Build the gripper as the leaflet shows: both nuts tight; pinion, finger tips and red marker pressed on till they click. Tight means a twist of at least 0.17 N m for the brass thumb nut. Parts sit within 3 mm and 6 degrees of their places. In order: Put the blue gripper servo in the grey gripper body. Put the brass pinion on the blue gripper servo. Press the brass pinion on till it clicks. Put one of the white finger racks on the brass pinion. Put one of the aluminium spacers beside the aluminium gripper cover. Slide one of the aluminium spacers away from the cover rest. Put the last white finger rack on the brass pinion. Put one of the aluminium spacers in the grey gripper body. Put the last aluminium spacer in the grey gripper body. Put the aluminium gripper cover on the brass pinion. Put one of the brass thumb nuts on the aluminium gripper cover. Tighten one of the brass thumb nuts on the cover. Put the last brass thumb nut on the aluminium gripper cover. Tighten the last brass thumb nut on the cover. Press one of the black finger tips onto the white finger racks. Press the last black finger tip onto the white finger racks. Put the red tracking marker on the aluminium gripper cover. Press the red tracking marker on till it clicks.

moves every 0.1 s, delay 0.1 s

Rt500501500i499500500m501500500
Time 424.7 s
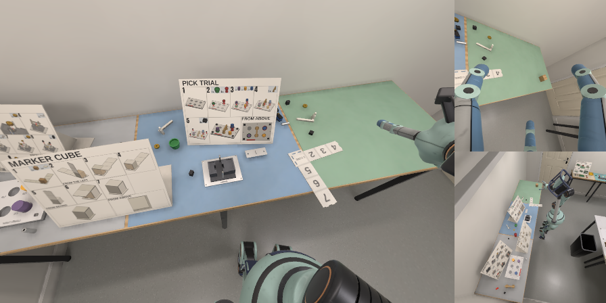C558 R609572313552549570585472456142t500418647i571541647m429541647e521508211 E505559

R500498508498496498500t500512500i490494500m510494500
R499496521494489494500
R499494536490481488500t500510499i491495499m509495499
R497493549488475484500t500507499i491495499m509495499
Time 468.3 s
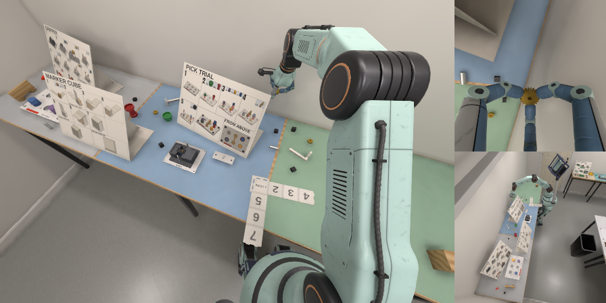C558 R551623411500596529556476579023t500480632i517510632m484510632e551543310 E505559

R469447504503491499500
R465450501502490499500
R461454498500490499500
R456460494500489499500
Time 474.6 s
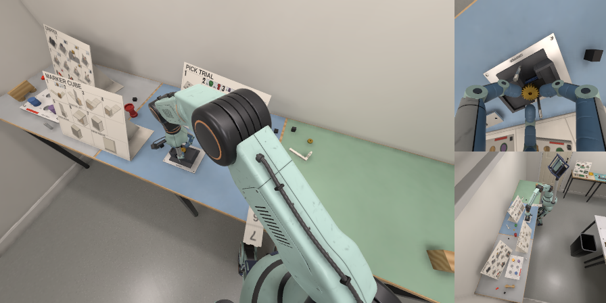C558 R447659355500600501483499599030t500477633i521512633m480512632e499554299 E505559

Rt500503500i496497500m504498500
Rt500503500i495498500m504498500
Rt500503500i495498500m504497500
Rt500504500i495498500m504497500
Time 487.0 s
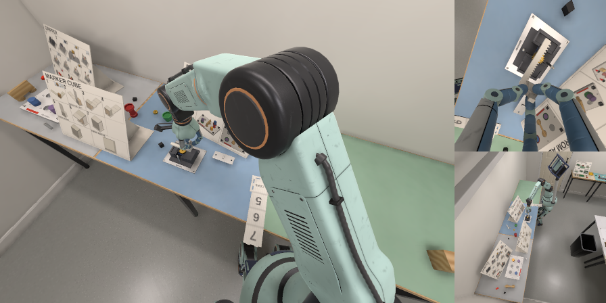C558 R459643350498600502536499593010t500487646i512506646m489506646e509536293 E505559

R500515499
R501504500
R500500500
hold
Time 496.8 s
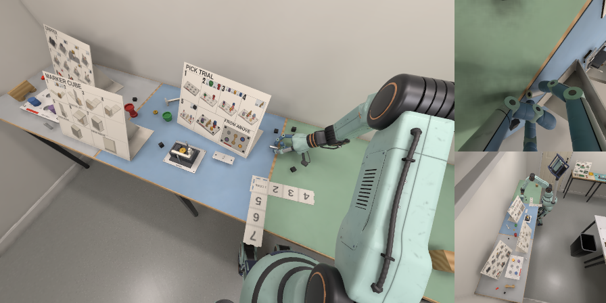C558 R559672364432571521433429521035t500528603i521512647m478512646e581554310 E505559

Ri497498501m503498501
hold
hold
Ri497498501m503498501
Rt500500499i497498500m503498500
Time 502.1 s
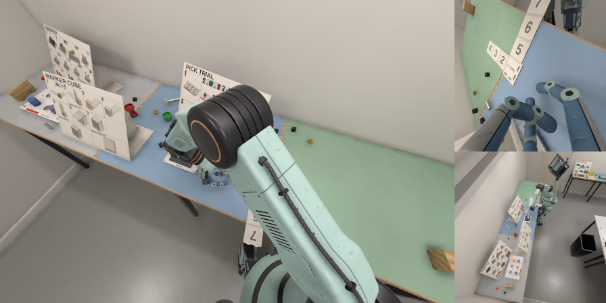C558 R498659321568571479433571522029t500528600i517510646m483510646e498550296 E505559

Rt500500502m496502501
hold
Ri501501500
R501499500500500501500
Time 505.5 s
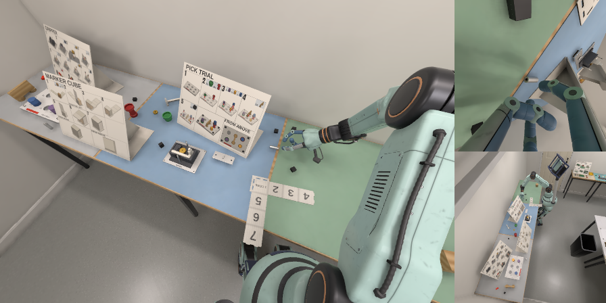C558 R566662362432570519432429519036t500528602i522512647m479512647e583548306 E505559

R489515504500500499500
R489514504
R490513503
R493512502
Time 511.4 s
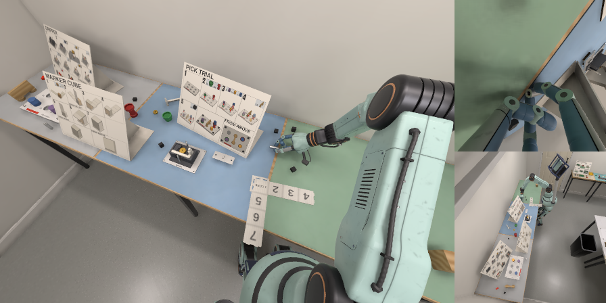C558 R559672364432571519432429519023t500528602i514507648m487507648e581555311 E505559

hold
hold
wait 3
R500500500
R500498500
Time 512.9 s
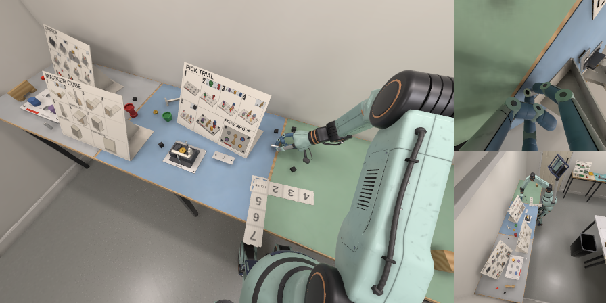C558 R559668364432571519432430519021t500528602i513506648m488505647e580552309 E505559

hold
R500498499499499495500t500499500i497500499m502501499
R499496498497498489500
R498494497495496484500t500500499
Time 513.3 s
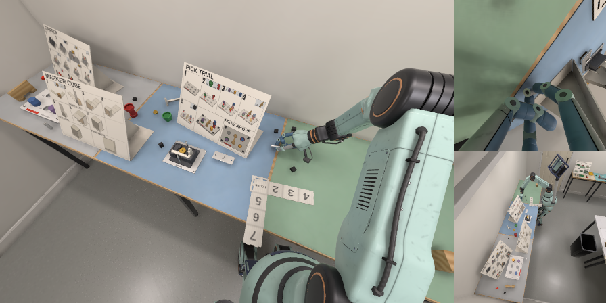C558 R559668364436575517428433519020t500528602i512506648m488506647e579551309 E505559

R497493497494494480500
R496492498495491478500t500500498
R496493499496488478500t500499500
R495494499497486478500t500499500
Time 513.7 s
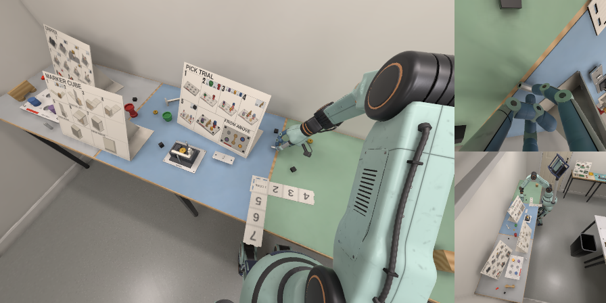C558 R559665362459591506410458514018t500528601i510506647m490506646e570542307 E505559

R495495499497485478500t500499500
R494496498499484477500t500500499
R494497497500484477500t500500498
R493497496502483478500
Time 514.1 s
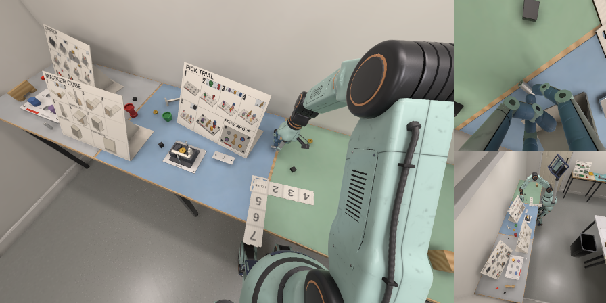C558 R557663361490599498401490493018t500527600i510506647m490506646e559537305 E505559

R492498496503483478500
R492499494504484478500t500501501
R492500493506485478500t500501500
R492501492507486478500t500499499
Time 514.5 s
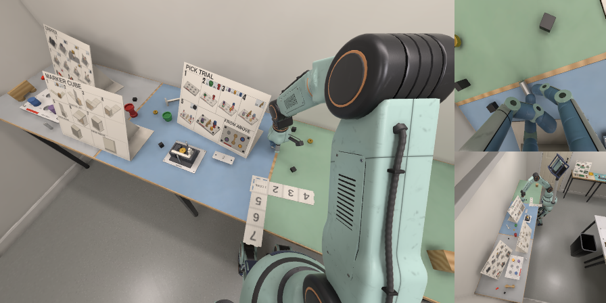C558 R555662360521598505407522470018t500527600i510506647m490506646e548534303 E505559

R493503491508488478500t500499500
R493503490509491479500t500499500
R493503490509493481500t500500499
R494503493508495484500
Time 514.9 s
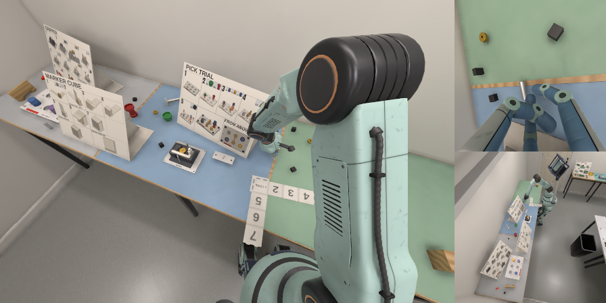C558 R553663356548585521424552461017t500527599i510506647m490506646e537534302 E505559

R496503495506498488500
R498502497503499493500
Rt500500501
Rt500501501
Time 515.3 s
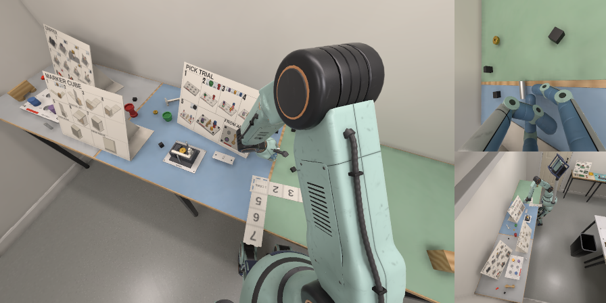C558 R551664355559576529434565463017t500527598i510506647m490506646e530538303 E505559

R501500500
Rt500499499
Rt500499500
Rt500499500i502501500m498501500
Rt500500499
Ri502501500m497501500
Ri502501500
Rt500500501i502501500m498501500
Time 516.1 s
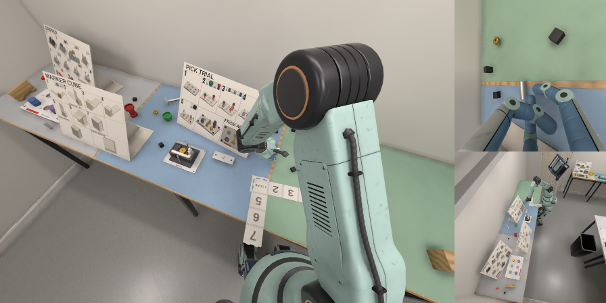C558 R551664355559576529434565463020t500527597i512507647m488507646e530538303 E505559

Ri502501500m498501500
Rt500501502i502501500m498501500
Rt500501502i502501500m498501500
Rt500501502i502501500m497501500
Rt500501502i502501500m497502500
Rt500501502i502501499m497502500
Ri503501500
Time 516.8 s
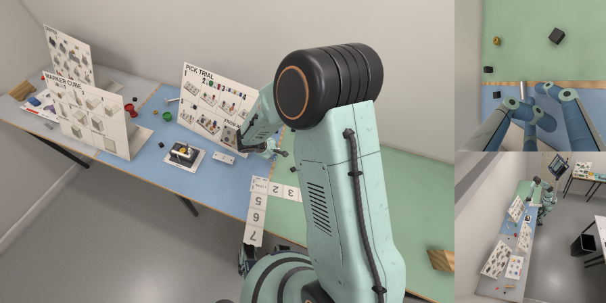C558 R551664355559576529434565462027t500528601i515509647m484509646e530538303 E505559

Rt500500501i502501500
R500500500500500501500
R502499501498501505500i501501500
R504498502495502510500
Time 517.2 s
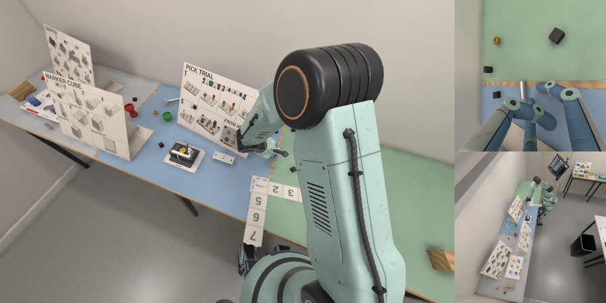C558 R551664355558576529434565463030t500529602i517510646m482510646e530538303 E505559

R506497504493505515500
R507496505491508519500
R507496506492510521500
R507497506493512521500
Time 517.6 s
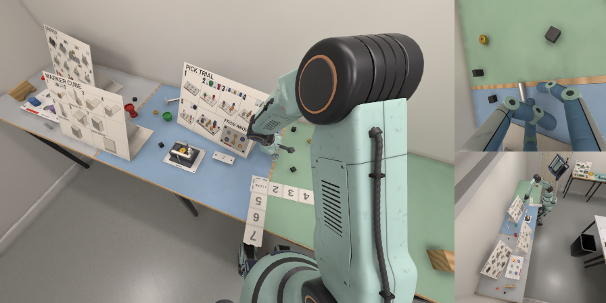C558 R553663356543589517420546462031t500528602i518510646m482511646e538533302 E505559

R508498506493514521500
R508498506494515522500
R507499505496516522500
R507500505497517522500
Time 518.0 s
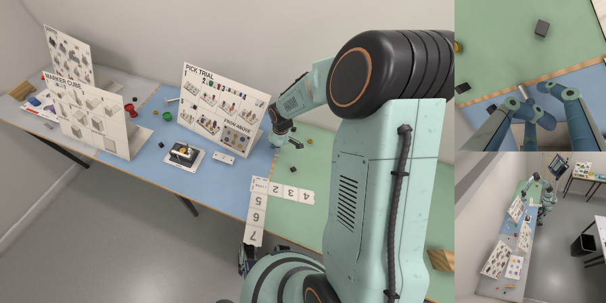C558 R556662358516599502404516477031t500528602i518510646m482511646e549533302 E505559

R507502504498517522500
R508503504499517523500
R508504504501516523500
R507505503502515523500
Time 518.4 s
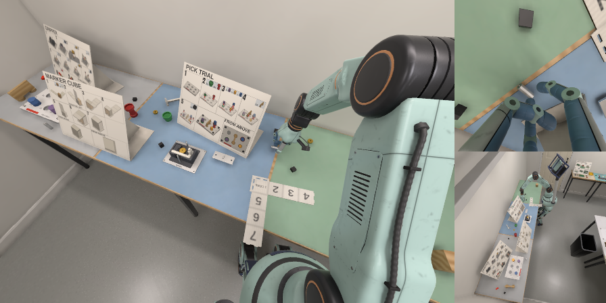C558 R558663360483599500401483502031t500528603i518510646m482511646e560536304 E505559

R507505503504514523500
R507506503505513522500
R508507503505510522500
R507507503506507521500
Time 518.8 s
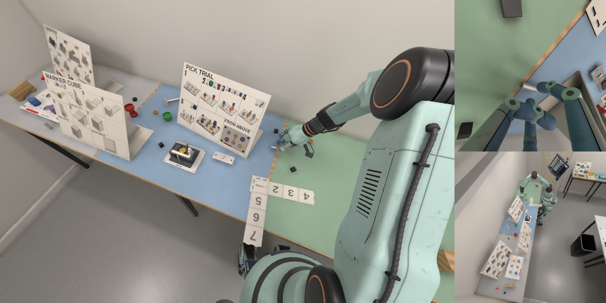C558 R561664362453588511414452520031t500528602i518510646m482511646e571541305 E505559

R506506502506505518500
R504505501504503513500
R502503501502501507500
hold
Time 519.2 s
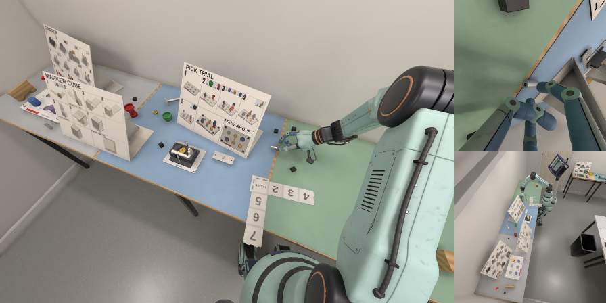C558 R563666363434572521431431521031t500528603i518510646m482511646e581549307 E505559

R500500499
hold
hold
hold
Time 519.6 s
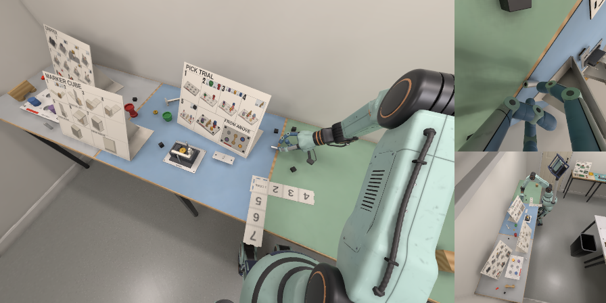C558 R563666363433571522433429521031t500528602i518510646m482511646e582550308 E505559

R495506500
R491512501499499500500
R493514501
R497512500500500500500
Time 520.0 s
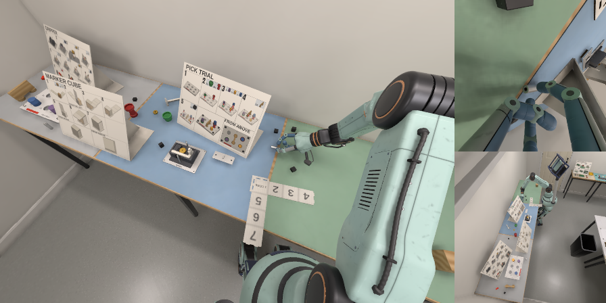C558 R561670363432571521432429521031t500528602i518510646m482511646e581552309 E505559

R500507499
R500502500
hold
hold
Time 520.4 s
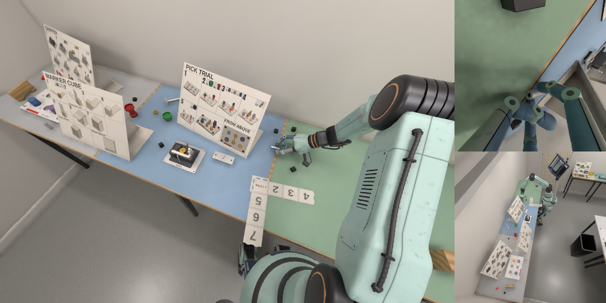C558 R560672363432571521433429521031t500528603i518510646m482511646e581554310 E505559

hold
Ri499499500m501499500
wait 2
Ri499499500m501499500
hold
Ri499500500m501499500
Ri499500500m501500500
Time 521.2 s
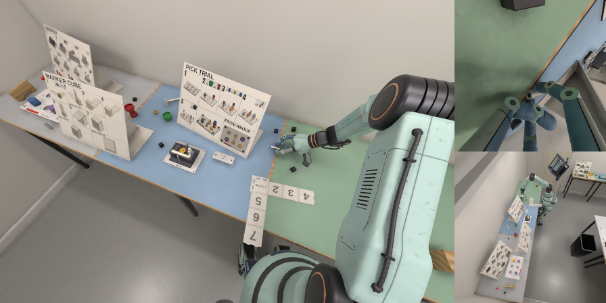C558 R560672363432571521432429521028t500528603i517509646m483509646e581554310 E505559

Ri499500500m501500500
Ri499499500m501500500
Ri499499500
Ri499499500m501499500
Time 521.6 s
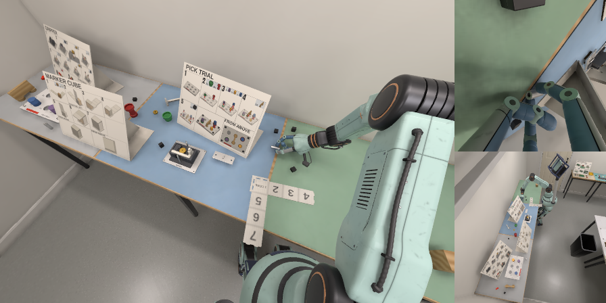C558 R560672363432571521432429521027t500528602i516509646m484509646e581554310 E505559

Ri499499500
Ri499499500m501499500
Ri499500500m501499500
Ri499500500
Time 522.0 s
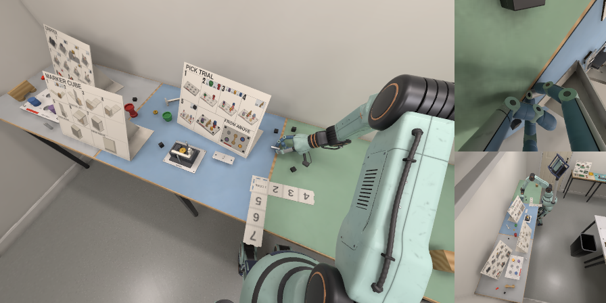C558 R560672363432571521432429521025t500528603i515508646m485508646e581554310 E505559

Ri499500500m501500500
hold
Ri499499500
Rm501500500
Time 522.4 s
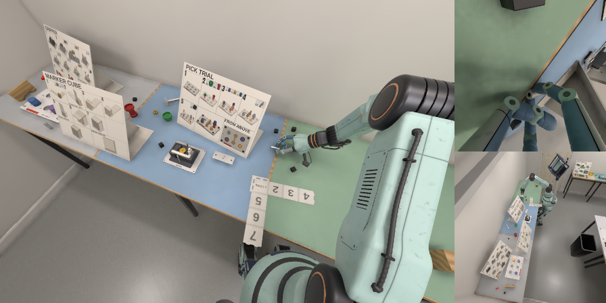C558 R560672363432571521432429521025t500528602i514508647m485508647e581554310 E505559

hold
Ri498500500
hold
Ri498501500
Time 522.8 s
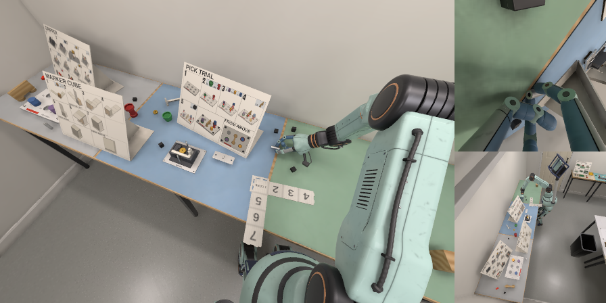C558 R560672363432571521433429521025t500528602i514508647m485508647e581554310 E505559

hold
hold
R500501500
R500502500i499499500
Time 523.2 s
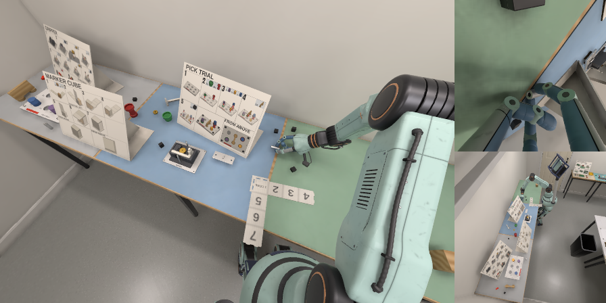C558 R560672363432571521432429521025t500528603i514509647m485508647e581554310 E505559

R500502500i499498500
R500502500i500497500
Ri500498500m501499500
R500501500
R500499500
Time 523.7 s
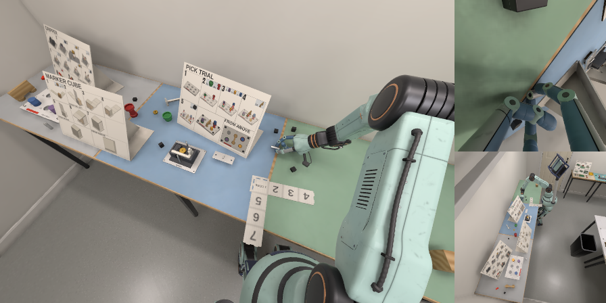C558 R560673363432571521433429521025t500528602i514509647m485509647e582555310 E505559

R499496500
R499495500
R500494500
hold
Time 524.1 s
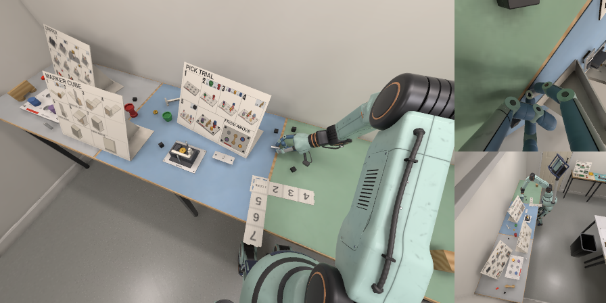C558 R560671363432571521432429521025t500528603i514507648m486508647e581553310 E505559

hold
Ri500499500
hold
R500500500499500499500
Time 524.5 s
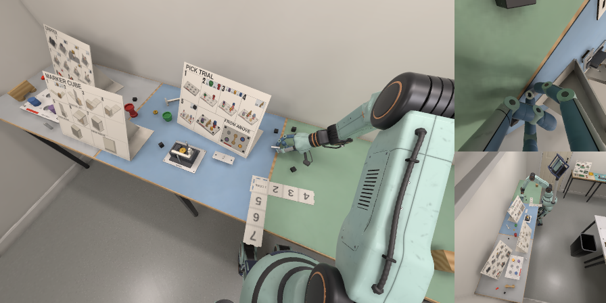C558 R560670363432571521432429521025t500528602i515507648m486508647e581553309 E505559

R499497500498500492500
R498494501496500485500
R498493500494500482500
R497493500494500481500
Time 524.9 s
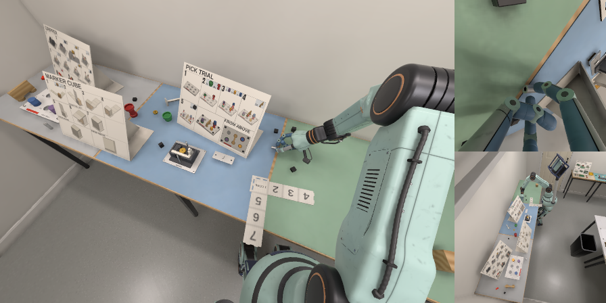C558 R560669363443581518423441524024t500528602i514507648m486508647e577548308 E505559

R497493501494500481500
R497494501494500481500
R496495501494500481500
R495496501494499481500
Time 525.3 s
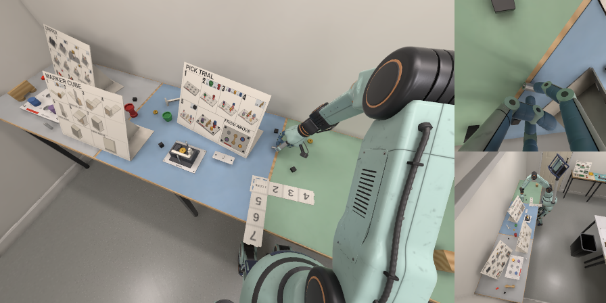C558 R560667363468594510410466528024t500528603i514507648m486508647e567540306 E505559

R494496502494499480500
R493497502494500481500
R493498503495500485500
R493500503497500489500
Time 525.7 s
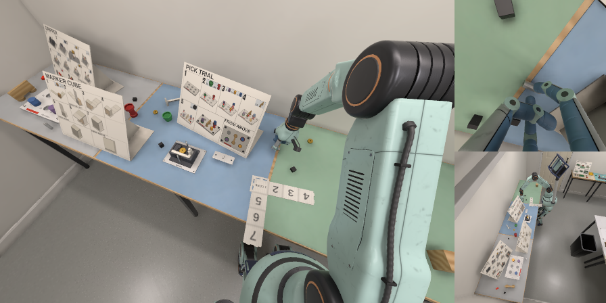C558 R558665364494600502405494529024t500528602i514507648m486508647e557538306 E505559

R493501502498500493500
R493501502499500496500
R494501501
R496501501
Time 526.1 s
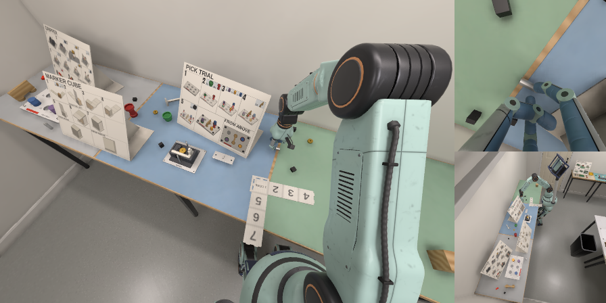C558 R555666365503600500404503529024t500528603i514507648m486508647e552539307 E505559

hold
hold
hold
R500500500500502500500t500470536i506505499m494503500
R500500501500504500500t500442542i516511499m484509499
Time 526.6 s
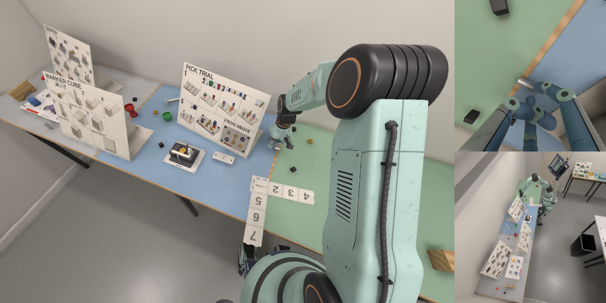C558 R555666365503600500404503529024t500528602i514507648m486508647e552539307 E505559

R501499502500506500500t500441534i517511499m483510499
R502499502500509501500m487507500
R502499503500512501500t500484503i506504500
R502499503500513501500t500494501
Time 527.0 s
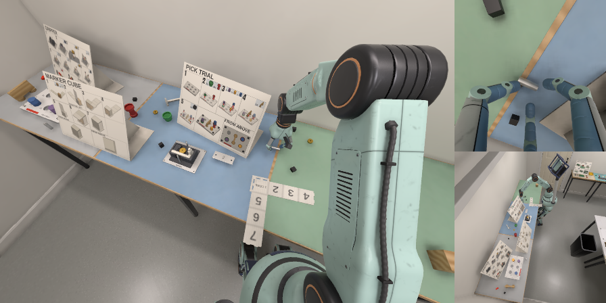C558 R555665366503600499408503538050t500469645i530517646m471517646e552539307 E505559

R502499503500513501500m499501500
R503499503500514501500
R503499503501514500500
R502499503501514500500
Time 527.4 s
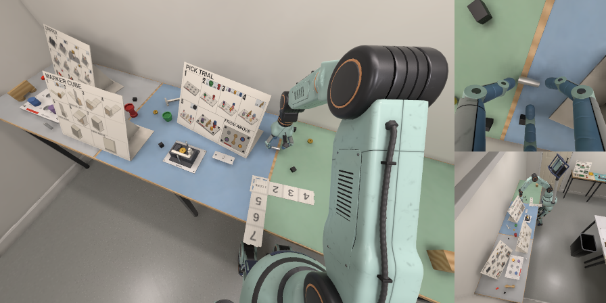C558 R556665367501600499417502556057t500463646i532518647m468518647e553540308 E505559

R502499502500512501500
R502499502500510501500
R502500502500507500500
R501500501500505500500
